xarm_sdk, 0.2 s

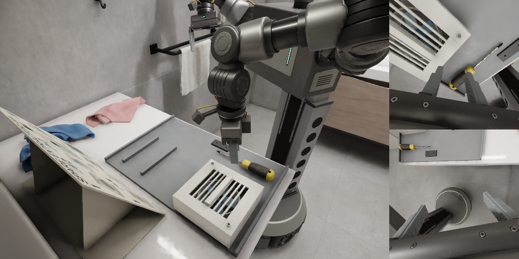R 354 -153 273, 14 41 -90, 71 -68 -20, 110. L 476 299 115, -14 10 -99, -56 -83 0, 43. Base. Camera 758 675 527, -32 -74 -59, -92 39 0
right.set_servo_cartesian([353.5, -152.6, 273.4, -167.2, -22.6, 41.1])
right.set_gripper_position(850)
left.set_servo_cartesian([475.5, 298.6, 115.0, 179.9, 9.9, -34.4])
left.set_gripper_position(330)
base.move(0.0, 0.0, 0.0)

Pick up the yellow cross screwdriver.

right.set_servo_cartesian([353.6, -151.6, 273.3, -167.2, -22.6, 41.1])
left.set_servo_cartesian([454.3, 310.8, 112.1, 179.8, 12.4, -9.3])
